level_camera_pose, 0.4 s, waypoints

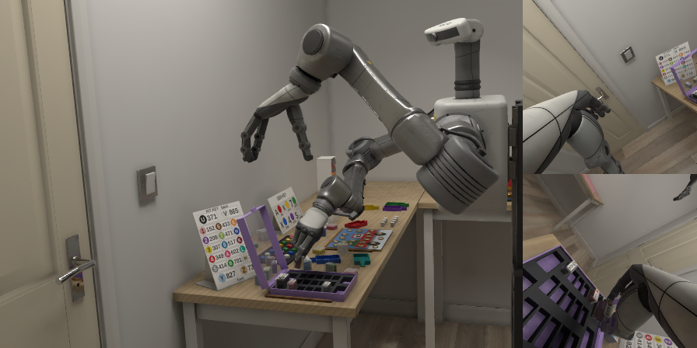R 84 518 1675, -44 90 3, -39 -16 -91, 17, tips 15 27 134, 17 73 135, 7 48 67, -11 47 60. L 30 155 1208, 0 100 0, 93 0 -36, 104, tips 9 10 133, 25 -112 135, 7 -113 135, -11 -113 131. Base. Camera 609, -1 16 99, 100 6 0
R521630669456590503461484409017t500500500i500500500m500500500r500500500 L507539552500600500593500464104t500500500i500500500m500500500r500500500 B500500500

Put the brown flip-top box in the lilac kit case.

R521630668456590501462483409003t501512498i501489498
